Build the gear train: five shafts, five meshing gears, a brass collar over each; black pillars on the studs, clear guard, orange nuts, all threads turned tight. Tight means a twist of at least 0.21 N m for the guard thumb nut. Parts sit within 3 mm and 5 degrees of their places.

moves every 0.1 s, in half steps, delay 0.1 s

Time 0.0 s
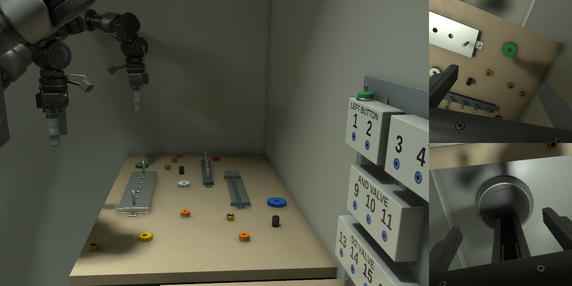C516 R397573507500600500519500402110e426486454 L429572619500600500481500598110e370491636

hold
R500496500 L500496500
R500484500e500484500 L500484500e500484500
R500466500e500466500 L500466500e500466500
R500450500e500452500 L500450500e500452500
R499440498e497444495 L498440500e499446498
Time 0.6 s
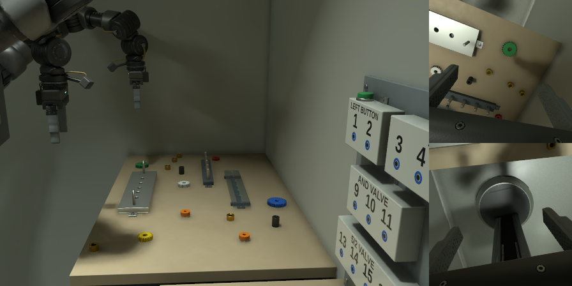C516 R398570507500600500519500402110e425483454 L429569619500600500481500598110e370488636

R499444498e497448497 L499444498e499448498
R500448500e499450498 L500446498e499450498
R500456500e500454502 L500454500e500454500
R500454500e500452500 L500454500e500454500
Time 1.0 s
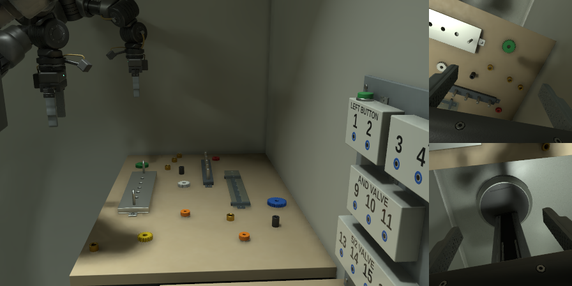C516 R397560507500600500519500402110e425473453 L429559619500600500481500598110e370479635

R500456500e502454500 L500456500e500454502
R498452500e502454500 L498454500e500454500
R500456500e501456502 L500456500e501454502
R500468500e505462505 L500468500e501462502
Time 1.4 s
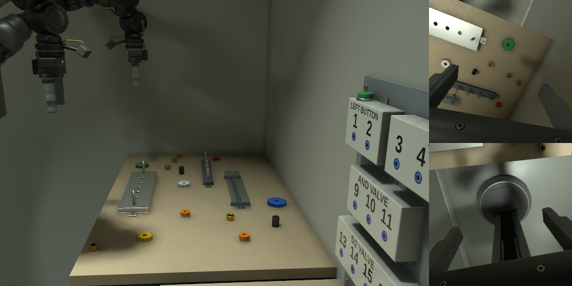C516 R398551507500600500519500402110e425464454 L429550619500600500481500598110e370470635

R500486500e505480505 L500484500
R500496500
hold
hold
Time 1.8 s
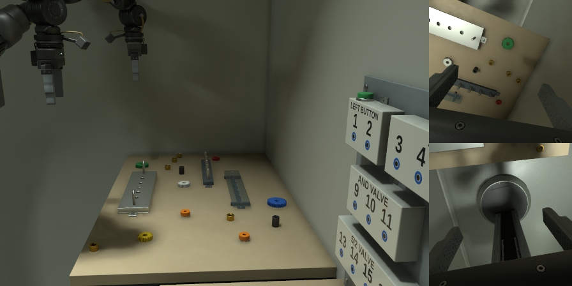C516 R397547507500600500519500402110e426460454 L429546619500600500481500598110e370465636

hold
hold
B500500497
B500500490
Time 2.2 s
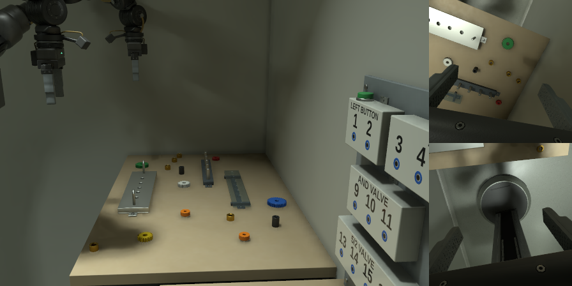C516 R397547507500600500519500402110e426460454 L429546619500600500481500598110e370465636

B500500478
L503500497 B500500467
R501500494 B500500456
B500500447
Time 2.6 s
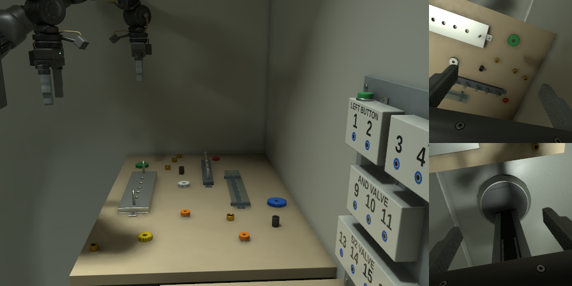C516 R398547503500600500513500401110e423460449 L435546614500600500487500599110e377465633

L501498496 B500500438
B500500432
B500500425
L499498498 B500500421
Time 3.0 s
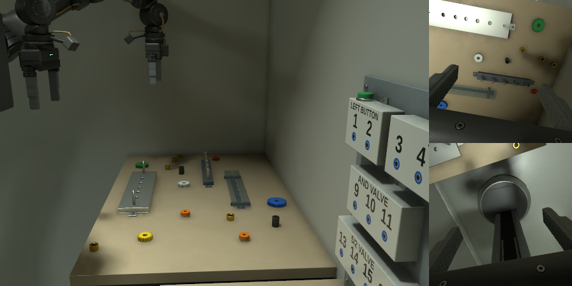C516 R397547489500600500496500400110e413460432 L453546592500600500504500600110e399465621

R499500498 B500500417
L499498496 B500500415
B500500416
R498498500 B500500416
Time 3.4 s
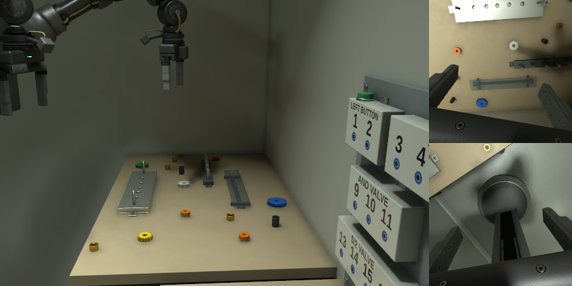C516 R392547471500600500474500404110e394460412 L470546558500600500526500596110e424465599

B500500419
B500500424
L500500502 B500500429
L500500502 B500500437
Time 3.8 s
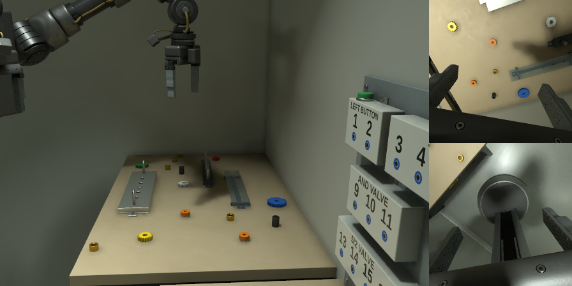C516 R383547455500600500452500412110e371460397 L479546521500600500548500588110e444465571

B500500446
L499500504 B500500455
B500500465
R501500504 B500500475
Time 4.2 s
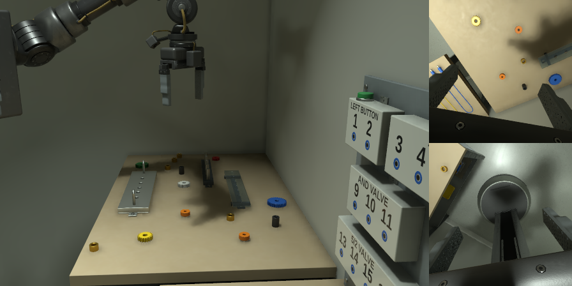C516 R375547445500600500438500421110e354460389 L480546495500600500562500579110e454465550

L501498504 B500500487
B504500497
L501500504 B516500507
B531500515
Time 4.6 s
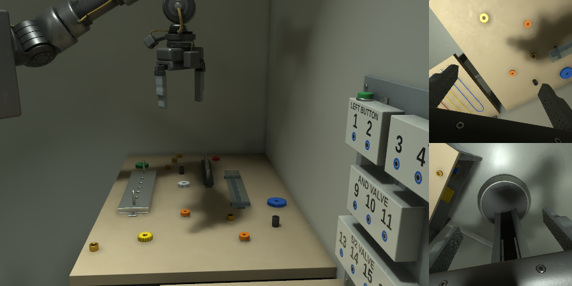C516 R372547443500600500435500424110e349460388 L480546488500600500565500576110e457465544

B545501521
B553501524
L510506494 B556501524
R504500499 B550501521
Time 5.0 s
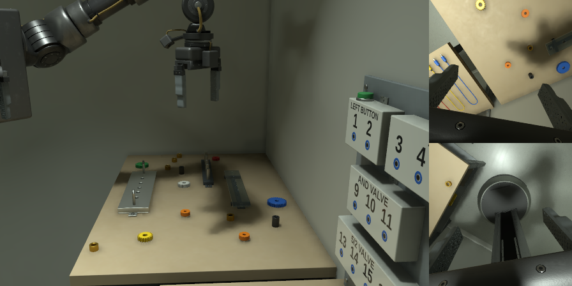C516 R388547435500600500439500421110e368460379 L493546486500600500561500579110e467465541

B538501517
R490496508 B522500510
B508500506
B501500513
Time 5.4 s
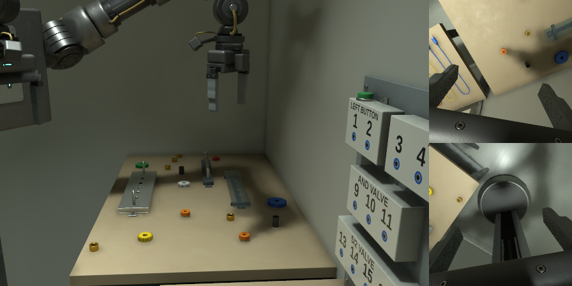C516 R406547428499600500443500418110e386460371 L508547484499600500557500582110e477465538

B500500527
B502500542
L507504504 B502500555
L507504506 B503500566
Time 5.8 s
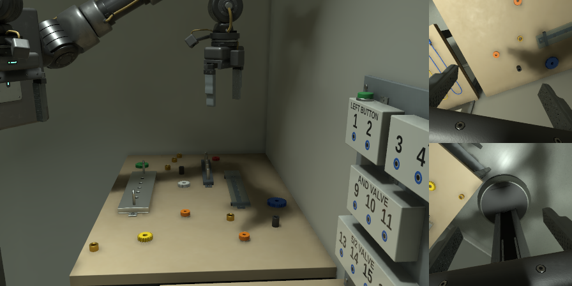C516 R407547432500600500448500414110e394460374 L505545495500600500552500586110e473465546

R503500505 B503500573
B504500577
B503500578
L498498500 B503500575
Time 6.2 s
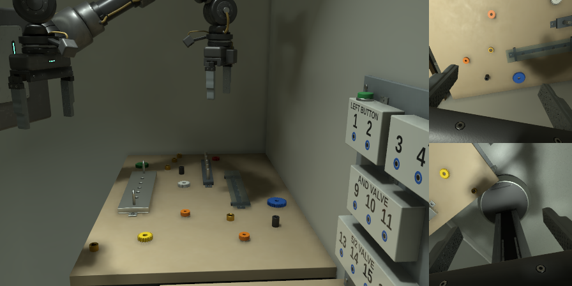C516 R418547446500600500467500406110e415460386 L501546527500600500533500594110e459465571

B503500570
B503500562
B502500551
B502500538
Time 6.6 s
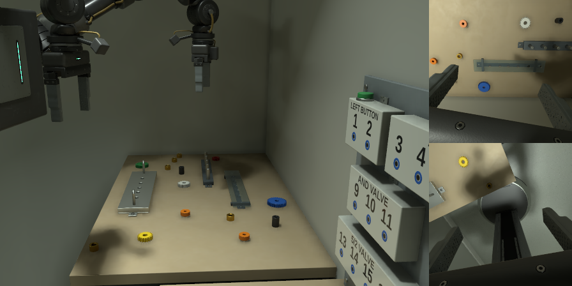C516 R425547460500600500486500401110e434460401 L490546557500600500514500599110e439465591

R497498495 L499498496 B501500523
hold
L502500492
L501500494
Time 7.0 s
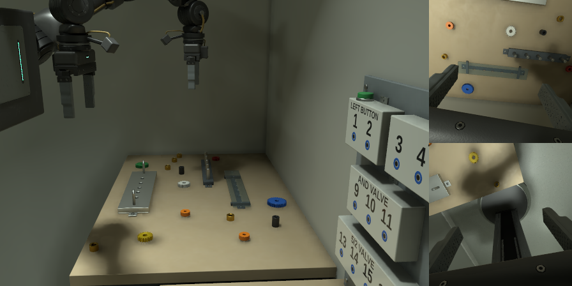C516 R426547466500600500494500400110e440460408 L483546568500600500506500600110e431465598

hold
hold
hold
R506500485500506500500 L501514504500502500460
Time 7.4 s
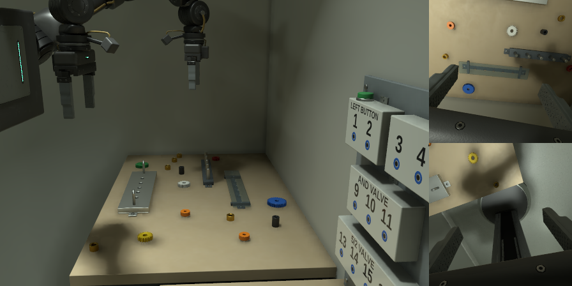C516 R426547466500600500494500400110e440460408 L484546567500600500506500600110e431465597

R515500467500512500500 L504534507500506500460
R524500448500518500500 L511566515500512500460
R528500439500522500500e485494436 L515588520500516500460
R532500434500526500500e475484429 L518606527500520500460
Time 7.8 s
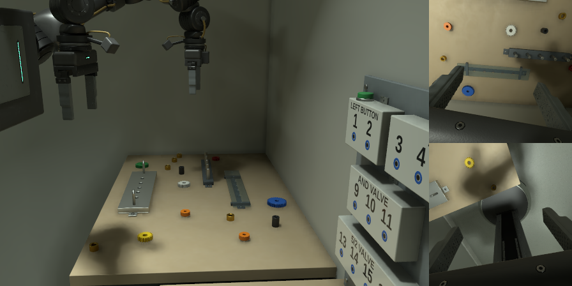C516 R428547461500600500488500401110e440460402 L485552568500600500510500600089e433468598

R532500430500526500500e472488425 L515608531500520500460e524572519
R533500426500528500500 L515610531500520498467e523584522
R534498422500530500500 L515610529500520498500e522588520
R537498419500530500500e474508423 L518610527500520498500e519586515
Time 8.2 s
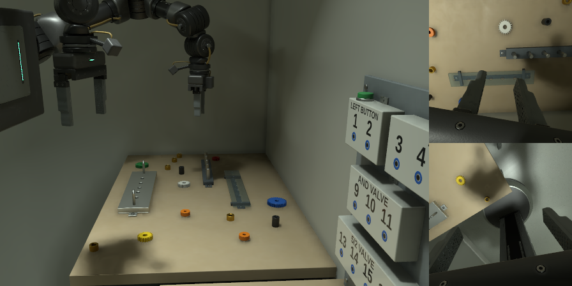C516 R434547448500600500471500404110e436459388 L488572574500600500523500597031e438481602

R537500419500530500500e464496431 L518608527500520500500e516582508
R537500421498528500500e463496437 L515610529500520500500e515584506
R533500426498528500500e467504442 L515610531500520498500e514582502
R530500433500526500500e474512448 L515608529500518498500
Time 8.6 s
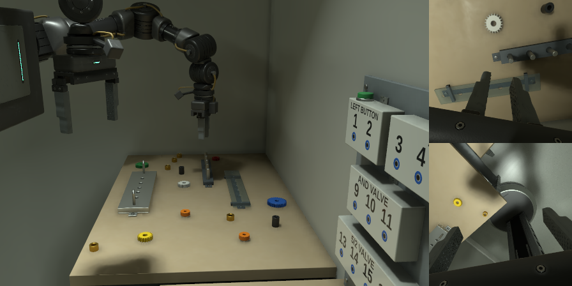C516 R442547433500600500452500412110e430459374 L491593579499600500535500594027e442497603

R529500437500524500500e472502456 L516602527500516498500
R527500445500520500500e471492470 L511580515500512500500
R520500454498516500500e477492478 L506556508
R511498472498510500500e487496486 L501528502499504498500
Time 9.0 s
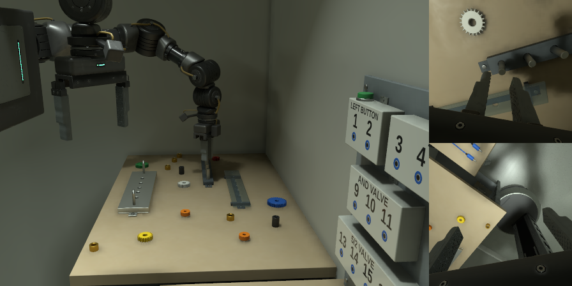C516 R447547421499600501439500421110e424460365 L494612584499600500545500589027e445510601

R503498488 L500510502
hold
hold
hold
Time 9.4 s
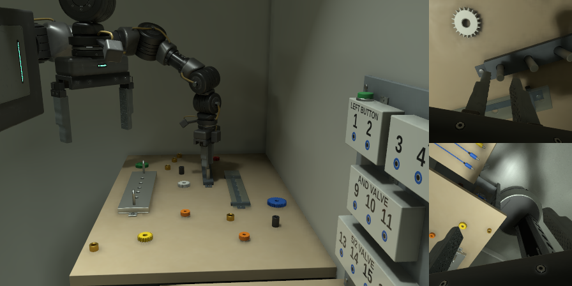C516 R449547417500600500436500423110e423460363 L494616584500600500547500588027e445512601

L502510499
L502520499
L502532499
L502532499
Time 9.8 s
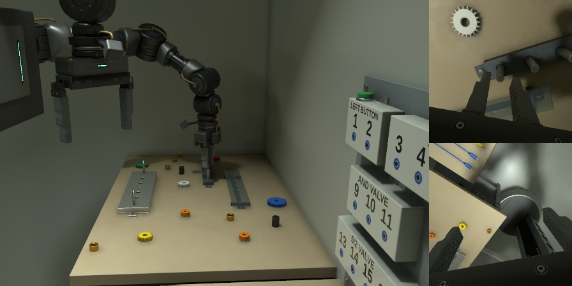C516 R449547417500600500436500423110e423460363 L494618584500600500547500588027e445514600

L502526499
L502514499500500500473
L500506500
hold
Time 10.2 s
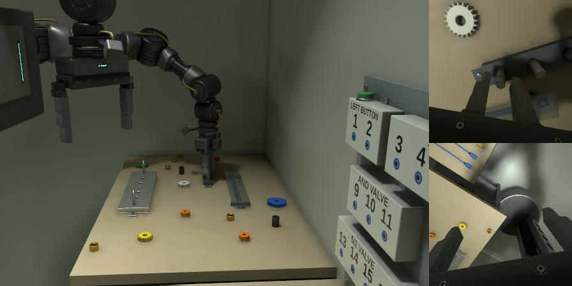C516 R449547417500600500436499423110e423460363 L495623584500600500547500588027e446517599

hold
hold
hold
L500496500
L500480500
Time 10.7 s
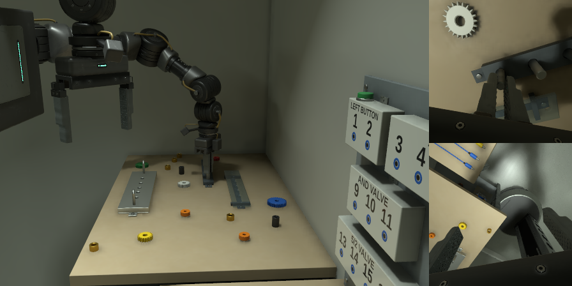C516 R449547417500600500436500423110e423460363 L495623584500600500547500588011e446517599

L495462497500502500500
L472448478500514500500
L444448459500528500500
L418462440500542500500e470476536
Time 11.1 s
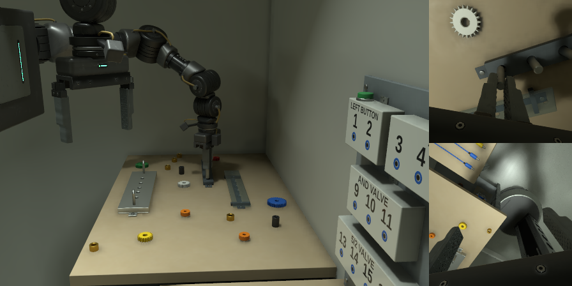C516 R449547417500600500436499423110e423460363 L493617583500600500549500587011e445513601

L404480430500548500500e475492527
L400492425500554502500
L400496425500554502500
L400496423500554502500
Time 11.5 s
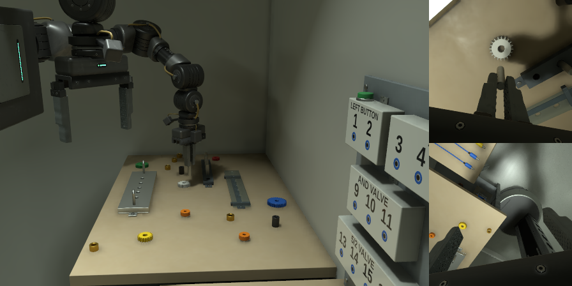C516 R449546417500600500436500423110e423460363 L477612570501600500572499569011e440510607

L400496423500552502500
L400496425500552502500
L400496425500554500500e530500462
L400496425500554500500
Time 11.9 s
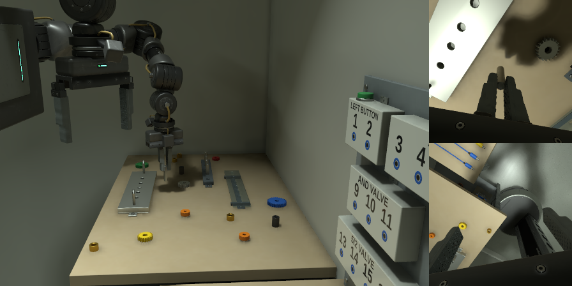C516 R449547417500600500436499423110e423460363 L458611556500600500592500540011e441510605

L404498430500550502500
L431508447500536502500
L458522469500522502500
L481522487
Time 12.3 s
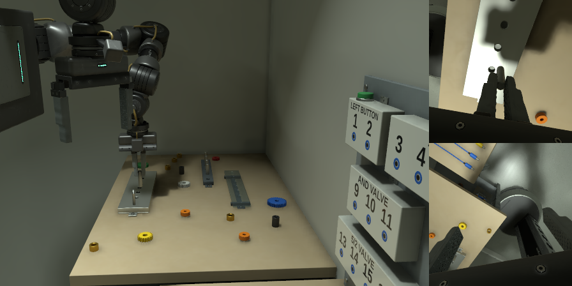C516 R449547417500600500436500423110e423460364 L441611543501600500600499509011e449512595

hold
hold
hold
L500498498
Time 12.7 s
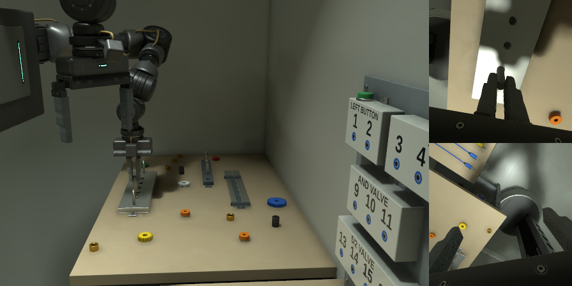C516 R449547417500600500436499423110e423460364 L438614541500600500600500505011e450515593

hold
hold
hold
hold
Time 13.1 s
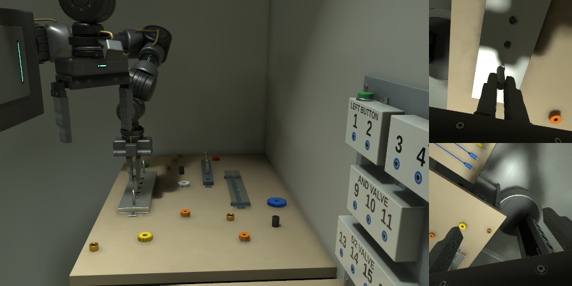C516 R449547417500600500436500423110e423460364 L439614541500600500600500505011e450515593

L504498493
L505498487
L505498487
hold
